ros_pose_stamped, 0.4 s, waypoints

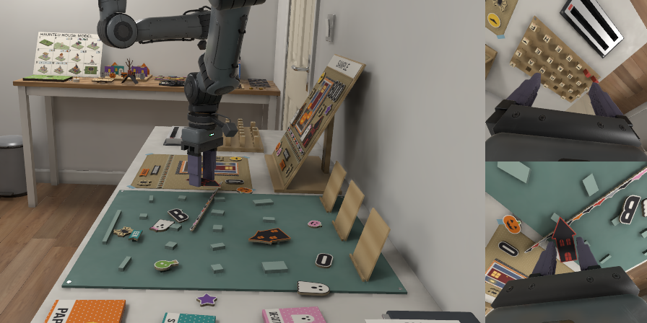R 105 -229 853, 0 0 -100, -91 -42 0, 40. L 430 259 993, 0 0 -100, 0 100 0, 94. Base. Camera -387 -1173 1214, 52 81 -29, 85 -53 4
right_pose: {position: {x: 0.1055, y: -0.2291, z: 0.8533}, orientation: {x: -0.844, y: 0.537, z: -0.001, w: 0.001}}
right_gripper: {position: 0.0403}
left_pose: {position: {x: 0.4301, y: 0.2592, z: 0.9926}, orientation: {x: 0.000, y: -1.000, z: 0.000, w: 0.000}}
left_gripper: {position: 0.0940}
base: {forward: 0.0000, left: 0.0000, turn_left: 0.000}

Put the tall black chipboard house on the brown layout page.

right_pose: {position: {x: 0.1183, y: -0.1351, z: 0.8351}, orientation: {x: -0.957, y: 0.288, z: -0.002, w: 0.001}}
right_gripper: {position: 0.0321}
left_pose: {position: {x: 0.4301, y: 0.2594, z: 0.9926}, orientation: {x: 0.000, y: -1.000, z: 0.000, w: 0.000}}
base: {forward: 0.0000, left: -0.0002, turn_left: 0.000}
